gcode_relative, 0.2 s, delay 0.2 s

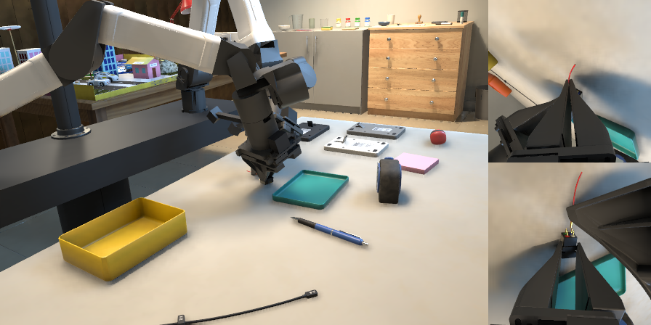R 411 141 22, 7 33 -94, 22 92 33, 16. L 372 157 17, 33 -63 -71, 20 78 -60, 1. Camera 911 -495 345, -61 71 -34, 77 64 -6

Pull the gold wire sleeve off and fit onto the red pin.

T1 G91 G1 X0.0 Y0.0 Z0.0 A0.0 B0.0 C0.0 S13.1
T2 G91 G1 X-1.4 Y-1.4 Z-1.5 A-0.4 B0.4 C-0.2 S0.0
